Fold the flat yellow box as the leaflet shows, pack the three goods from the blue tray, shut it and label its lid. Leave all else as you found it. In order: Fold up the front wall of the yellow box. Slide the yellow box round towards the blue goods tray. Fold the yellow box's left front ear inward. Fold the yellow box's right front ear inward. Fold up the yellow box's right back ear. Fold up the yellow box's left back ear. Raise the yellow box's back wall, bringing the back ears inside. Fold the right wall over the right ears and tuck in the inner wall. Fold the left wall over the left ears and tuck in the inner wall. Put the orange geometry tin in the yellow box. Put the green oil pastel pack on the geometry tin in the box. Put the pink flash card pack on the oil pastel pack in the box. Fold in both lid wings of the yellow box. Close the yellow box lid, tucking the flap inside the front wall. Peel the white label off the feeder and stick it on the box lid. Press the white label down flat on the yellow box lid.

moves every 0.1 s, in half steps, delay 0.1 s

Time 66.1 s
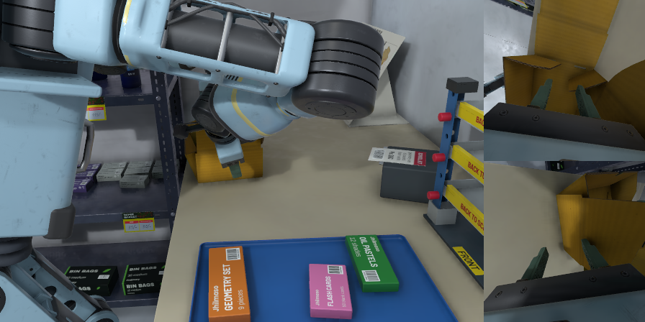C524 R493596469508577564478439576058e530529372 L487596528501600501599498513046e411548547

R493484539487502496495
R493490543481504495500e499470589
R495496544475508492500
R499504532469510493500
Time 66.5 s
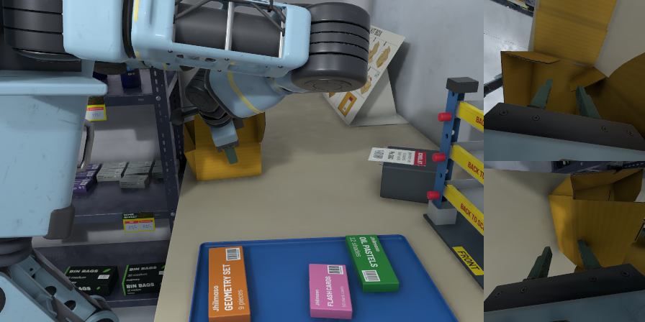C524 R492594477513583554477449583051e531525386 L487597528501600501599499513046e411548547

R496510513464510494500
R496512501464508496500
R496516499464508496500e479482565
R498516500468508495500e476486561
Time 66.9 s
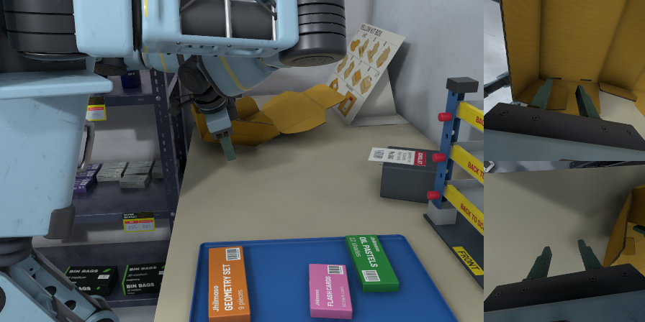C524 R491596480519593530482474595051e527520405 L486598528500600500599500513046e411549546

R498516500473508493500
R500516500473508493500
R500518500475506492496
R501530496486504489500
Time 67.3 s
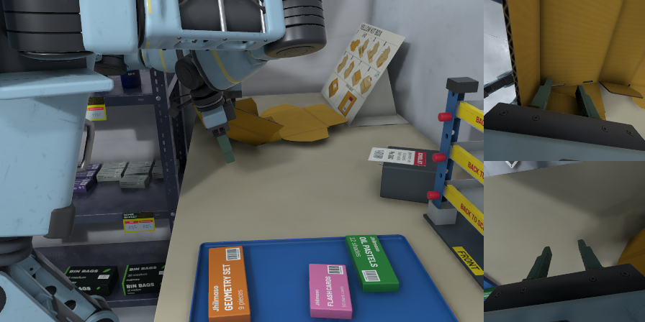C524 R491599480526596508487495599050e522519417 L486598528499600500599501513046e411548546

R503544492496502487492
R506546489502500486500
R506536489502500486488e492516509
R504526487502500490500e495508505
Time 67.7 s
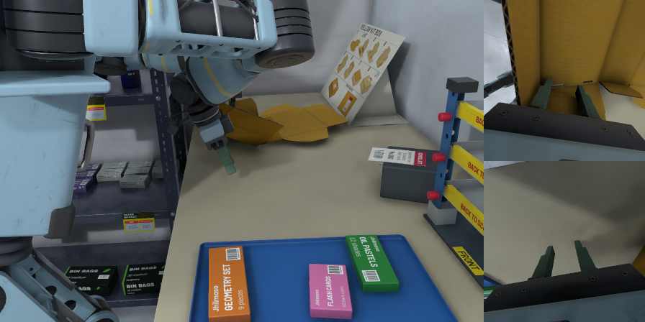C524 R492608478535594505488500599033e518523422 L486598528499600500599501513046e411548546

R502516486501500494500
hold
hold
R500500500
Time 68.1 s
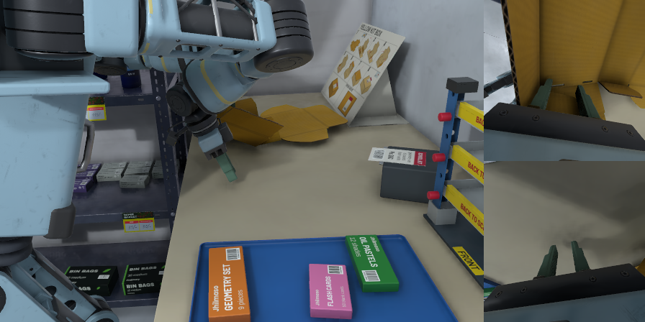C524 R492611476539592505488500599027e517525422 L486598528499600500599501513046e411548546

R500500500500500500473
hold
hold
hold
